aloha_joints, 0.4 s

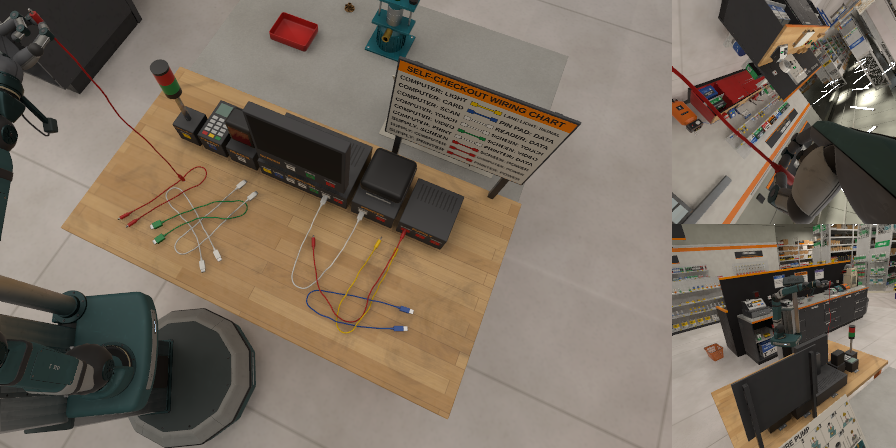R joints -82 -4 83 3 -95, 174 581 1514, 70 70 15, -71 71 1, 1, tips 18 34 107, 21 54 108, 6 45 62. Torso joints 570. Base. Camera 645 -74 2088, 3 35 -94, 100 -9 0
[-1.436, -0.061, 1.443, 0.058, -1.656, 0.01, 0.018, 0.034, 0.107, 0.021, 0.054, 0.108, 0.006, 0.045, 0.062, 0.570, 0.000, 0.000, 0.000]

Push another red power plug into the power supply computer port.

[-1.438, -0.061, 1.442, 0.059, -1.656, 0.00, 0.018, 0.038, 0.105, 0.021, 0.044, 0.101, 0.007, 0.045, 0.062, 0.570, 0.000, 0.000, 0.000]
